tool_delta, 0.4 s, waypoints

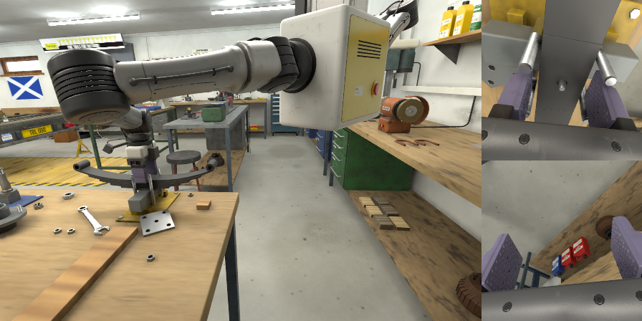R 381 47 1228, 0 100 0, 72 0 69, 94. L -314 269 728, 0 100 1, 12 0 99, 56. Base. Camera 383, -1 30 95, 100 4 0

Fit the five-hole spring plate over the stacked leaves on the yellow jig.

R500500500 L499500488
